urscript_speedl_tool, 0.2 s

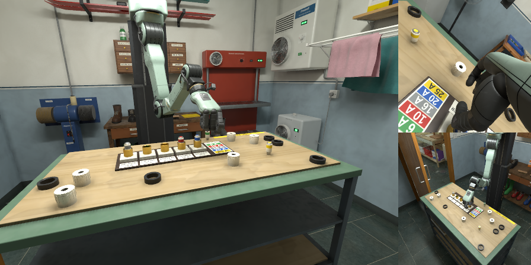R 42 203 706, -1 100 0, 45 0 -89, 24, tips 22 26 129, 22 86 130, 8 52 89, -13 48 79. Base. Camera 300, 0 27 96, 100 2 0

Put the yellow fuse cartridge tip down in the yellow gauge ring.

speedl(in_tool([0.190, 0.117, -0.003, 0.00, 0.00, 0.00]), a=5)
rq_move(201)
set_thumb([0.000, 0.000, 0.000])
set_index([0.000, 0.000, 0.000])
set_middle([0.000, 0.000, 0.000])
set_ring([0.000, 0.000, 0.000])
set_base([0.000, 0.000, 0.00])
